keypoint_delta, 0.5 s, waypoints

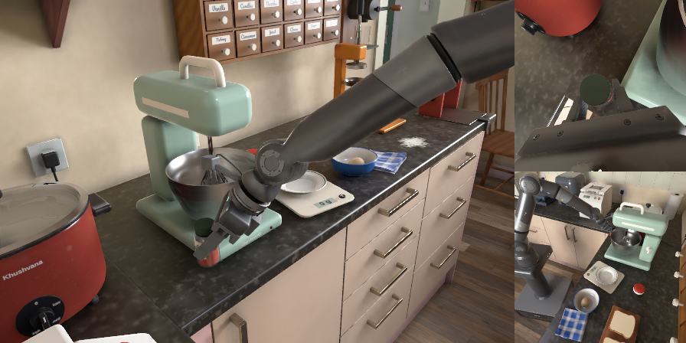R -116 423 593, -65 76 8, 12 0 99, 43. Camera 510, -2 43 90, 100 4 0

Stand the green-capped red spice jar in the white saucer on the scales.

R598446539503503509506504500
